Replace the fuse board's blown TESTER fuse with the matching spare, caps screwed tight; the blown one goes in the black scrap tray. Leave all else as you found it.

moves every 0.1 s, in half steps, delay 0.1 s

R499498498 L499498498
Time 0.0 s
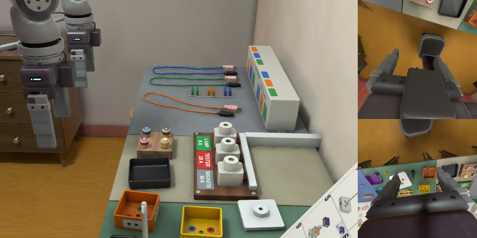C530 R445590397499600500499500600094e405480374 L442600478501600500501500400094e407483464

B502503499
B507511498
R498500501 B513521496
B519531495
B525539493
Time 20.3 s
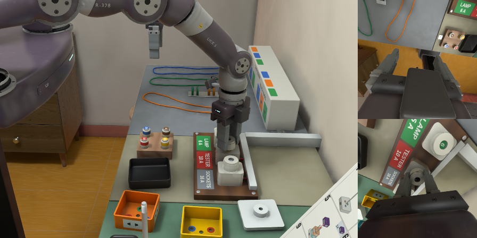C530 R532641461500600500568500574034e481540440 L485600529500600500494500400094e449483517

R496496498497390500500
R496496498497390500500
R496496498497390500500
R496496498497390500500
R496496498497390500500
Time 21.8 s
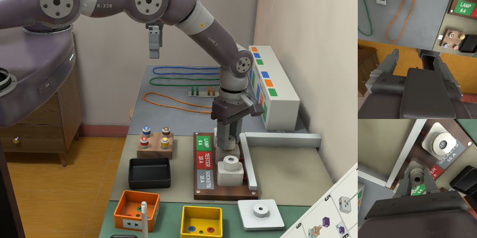C530 R532640461499600500432499426034e481540441 L485600529500600500494500400094e449483517

R499496498500392497500
R499496498500396497500
R499494498502424499500
R498492497500456500500
R499494498500480500500
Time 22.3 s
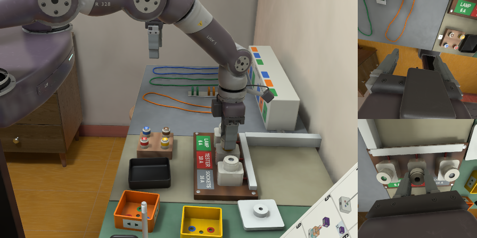C530 R532639461500600500512500401034e481539441 L485599529500600500494500400094e449483517

R497496500
hold
hold
R498488497 L508504484500500500460
R498476497500502500500 L520510467500500500460
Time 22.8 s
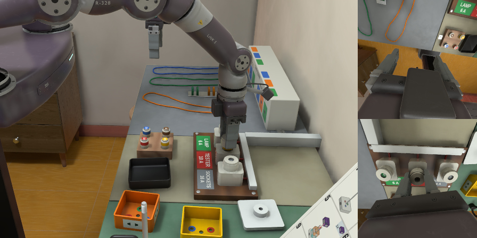C530 R532639461500600500518500402034e481539441 L486600528500600500494500400091e449483517

R498462497500504500500 L534516446500500500463
R496454491500506500500 L547522429
R489454463500512500500 L552526423
R481460429500520500500 L554526422
R475474408501524502500 L555526420
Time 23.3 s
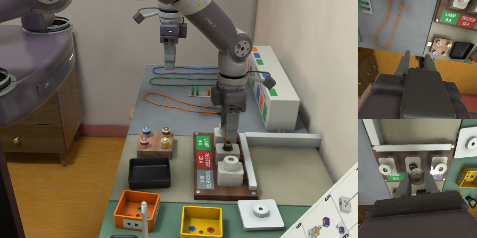C530 R531629456501600500510500401034e479529438 L497606512500600501494501400039e459489510

R474488399500524503500 L555526418
R473496398498524501500 L555528420
R474498399498524501500 L556528422
R475496401498522501500 L555526420
R474496407500520500500 L555526420
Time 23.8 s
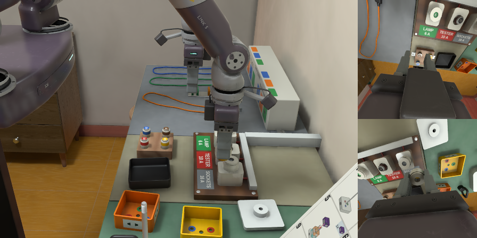C530 R525626432500600501490501401034e478517424 L511613492500600501494501400039e470499498

R480498427499512498500 L555528420
R487498452 L555530420
R492498476498500501500 L556534425
L552538430
L542542443
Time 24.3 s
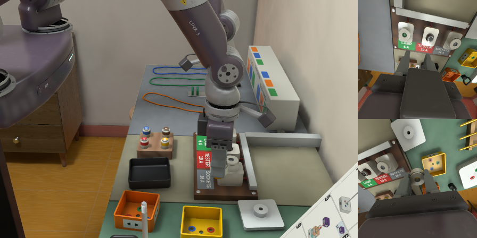C530 R521626415500600500480500402034e476513414 L528622468500600501494501400039e479515485

L529544458499500498500
L516534478
L504520492
L500508500
L498502501
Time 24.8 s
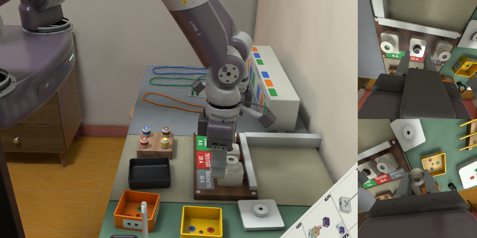C530 R521626415500600500480500402034e476513414 L534631461500600501494501400039e484529479

L498500501
hold
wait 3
R500498503 L497496502
R498498504
hold
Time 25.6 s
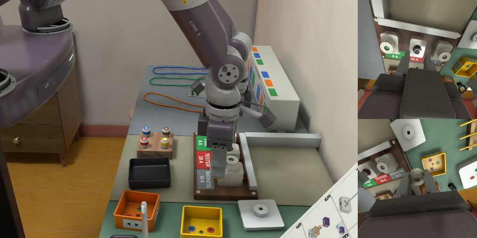C530 R521626415500600500480500402034e476514414 L534632461500600500494500400039e484529479

hold
hold
L498512501
L501526502
L501530502
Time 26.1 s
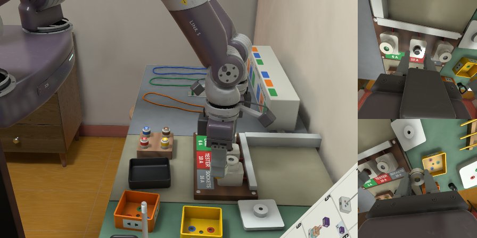C530 R521626416500600500480500402034e476514414 L534633461500600500494500400039e484530479

L498528501
L498524501
L497518500
L497508500
hold
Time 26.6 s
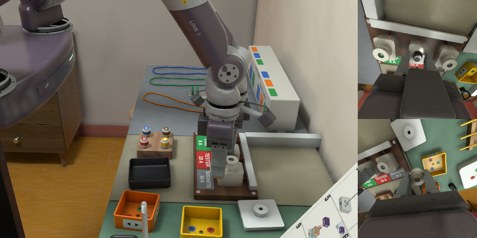C530 R521626416500600500480500402034e476514414 L534641461500600500494500400039e485536479

hold
L498498501500500500461
hold
hold
hold
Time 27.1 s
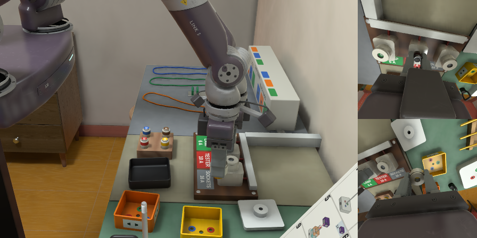C530 R521626416500600500480500402034e476514414 L534641461500600500494500400020e485537479

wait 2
L498484501
L498466501
L494448499
L483440498
L453450491
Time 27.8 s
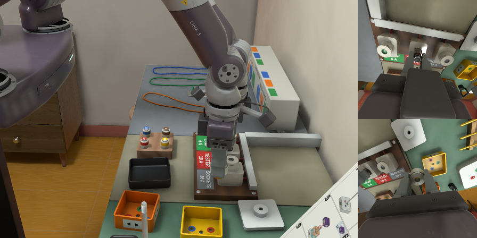C530 R521626416500600500480500402034e476514414 L534634461500600500494500400020e484531479

L418468482
L402486477
L398498475
L398502475
L397502477
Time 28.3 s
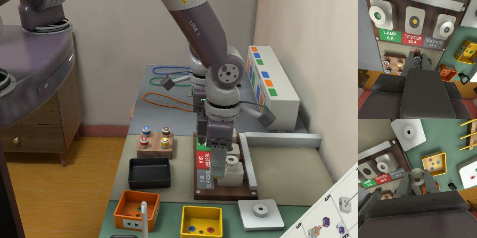C530 R521626416500600500480500402034e476514414 L514627456501600500494500400020e474515475

L397504477
L400508478
L415520481
L436532486
L464530492
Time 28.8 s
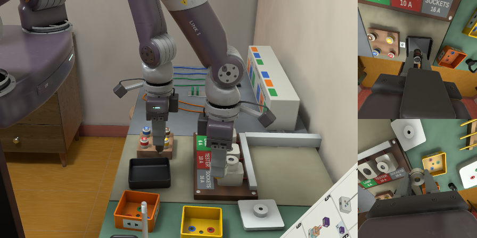C530 R521626416500600500480500402034e476514414 L488630449500600500494500400020e463510468

L486520498
L496510501
L498504501
hold
hold
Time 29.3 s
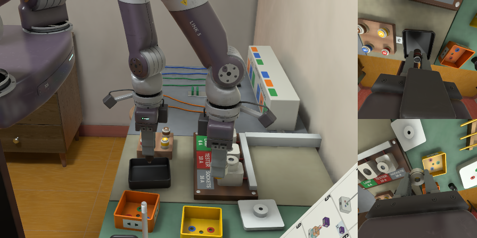C530 R521626416500600500480500402034e476514414 L483635448500600500494500400020e463513465

hold
L499514498
L500532497
L500540497
L499538498
